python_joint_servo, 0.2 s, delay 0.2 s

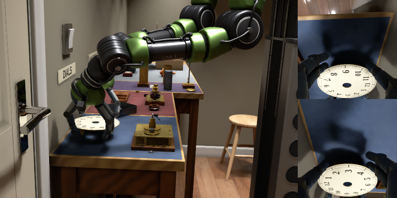R joints -38 17 64 -20 -40 -130, 532 136 44, 1 24 -97, -100 -7 -3, 75, tips 0 -46 146, 12 45 147, -12 46 147. L joints 16 5 80 35 -55 146, 540 265 44, -1 -24 -97, 98 -19 4, 75, tips 0 46 146, 12 -45 147, -12 -46 147. Torso joints 816. Base. Camera 417 1187 349, -4 -97 -23, -100 3 3
right.servo_j([-0.669, 0.298, 1.115, -0.351, -0.703, -2.274])
right.gripper.move(0.075)
right.move_thumb(0.000, -0.046, 0.146)
right.move_index(0.012, 0.045, 0.147)
right.move_middle(-0.012, 0.046, 0.147)
left.servo_j([0.275, 0.080, 1.404, 0.604, -0.953, 2.541])
left.gripper.move(0.075)
left.move_thumb(0.000, 0.046, 0.146)
left.move_index(0.012, -0.045, 0.147)
left.move_middle(-0.012, -0.046, 0.147)
torso.move(0.816)
base.move(0.000, 0.000, 0.000)

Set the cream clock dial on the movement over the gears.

right.servo_j([-0.782, 0.169, 1.460, -0.371, -0.948, -2.235])
right.gripper.move(0.074)
right.move_thumb(0.000, -0.045, 0.145)
right.move_middle(-0.012, 0.044, 0.146)
left.servo_j([0.362, -0.079, 1.748, 0.587, -1.157, 2.579])
left.gripper.move(0.073)
left.move_thumb(0.000, 0.046, 0.145)
left.move_middle(-0.012, -0.043, 0.146)
